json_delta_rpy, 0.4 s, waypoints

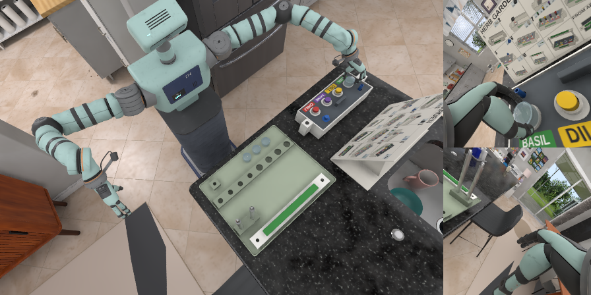R 415 -438 1190, 0 0 -100, 98 -18 0, 81, tips 13 -10 103, 18 89 104, 3 90 105. L 506 650 1026, -1 -3 -100, -90 -45 2, 40, tips 12 -10 104, 20 -63 105, 6 -62 105. Base. Camera 795 -179 1904, -41 15 -90, 59 80 -13

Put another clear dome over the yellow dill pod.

{"right": {"position": {"x": 0.0, "y": -0.2, "z": 0.0}, "rotation": {"roll": 0.1, "pitch": 0.0, "yaw": 0.0}}, "left": {"position": {"x": -3.1, "y": -31.8, "z": 43.5}, "rotation": {"roll": 0.0, "pitch": 0.0, "yaw": -2.6}, "grip": 0.73, "thumb": {"thumb_x": 0.0, "thumb_y": 6.5, "thumb_z": 0.0}, "index": {"index_x": 0.0, "index_y": -11.3, "index_z": 0.0}, "middle": {"middle_x": 0.0, "middle_y": -11.5, "middle_z": 0.0}}, "base": {"forward": -0.1, "left": -0.1, "turn_left": 0.0}}
